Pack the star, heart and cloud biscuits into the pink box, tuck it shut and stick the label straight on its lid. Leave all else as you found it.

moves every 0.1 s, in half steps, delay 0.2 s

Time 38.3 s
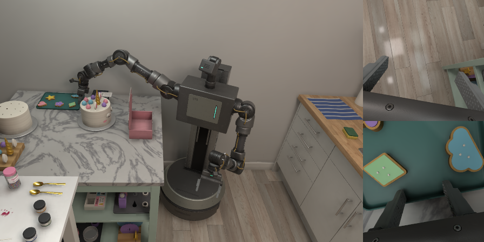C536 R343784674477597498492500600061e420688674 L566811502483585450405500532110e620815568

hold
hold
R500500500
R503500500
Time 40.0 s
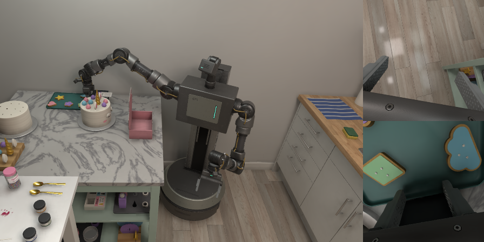C536 R355778676498600500493500600061e422681670 L566811502483585450405500532110e620815568

R400440459498502552509
R382478453497504556500
R376514451498508554511
R373534448496508553500
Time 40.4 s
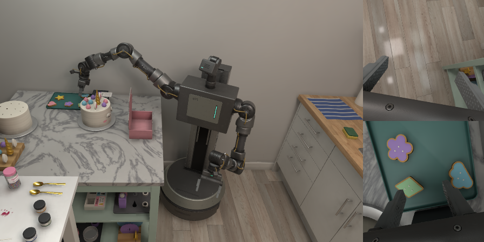C536 R339763670467594499494499600067e425678671 L566811502483585450405500532110e620815568

R380534452497508549500
R403528462498506542500
R430520473500504533500
R463510486
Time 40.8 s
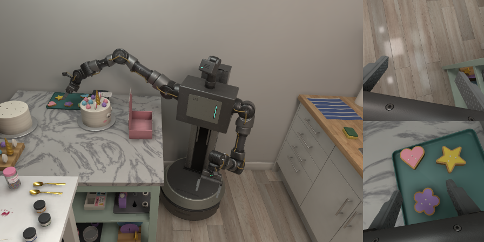C536 R314769660436577500499500600072e416693668 L566811502483585450405500532110e620815568

R487504495499502507500
hold
hold
hold
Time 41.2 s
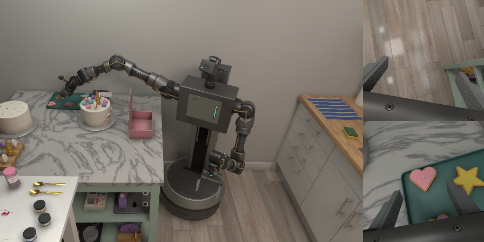C536 R307770658428570501501500600072e414697667 L566811502483585450405500532110e620815568

hold
R484514500500496503500
R466528501500492503500
R452540500500492503500
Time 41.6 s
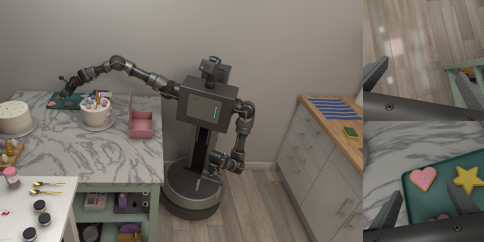C536 R306771658428569500500500600072e414699667 L566811502483585450405500532110e620815568

R450540499500494503500
R462534500500496503500
R475522503500498503500
R480512502
